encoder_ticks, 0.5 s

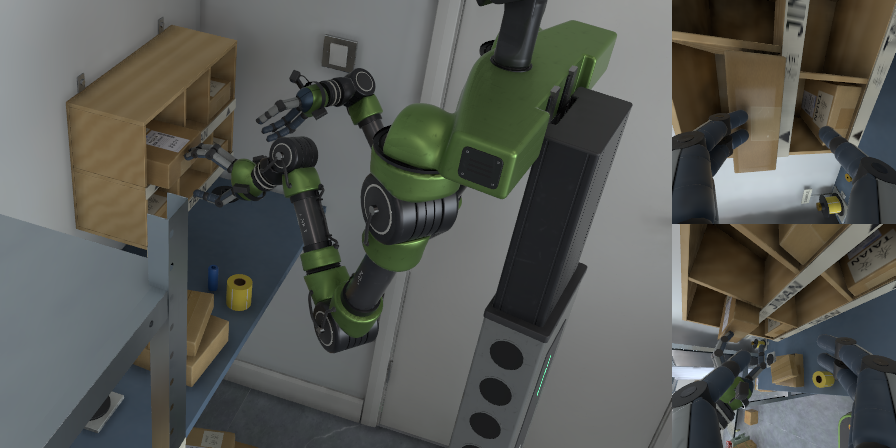R joints 19 15 118 94 -87 104, 582 -155 376, 55 68 -49, 17 -66 -73, 73, tips 0 -46 145, 12 44 146, -12 45 147. L joints -32 13 124 -27 -103 29, 614 59 341, 97 19 -17, -17 -3 -99, 78, tips 0 48 146, 12 -47 147, -12 -47 147. Torso joints 640. Base. Camera -300 1294 1320, 35 -74 -57, -86 -49 11
2261,2218,3388,3120,1063,3230,73,0,-46,145,12,44,146,-12,45,147,1687,2197,3453,1741,874,2377,78,0,48,146,12,-47,147,-12,-47,147,640,0,0,2048

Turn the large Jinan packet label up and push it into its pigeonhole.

2261,2218,3389,3121,1063,3231,73,0,-46,145,12,44,147,-12,45,146,1742,2252,3371,1777,913,2353,78,0,48,146,12,-47,147,-12,-47,147,640,0,0,2048
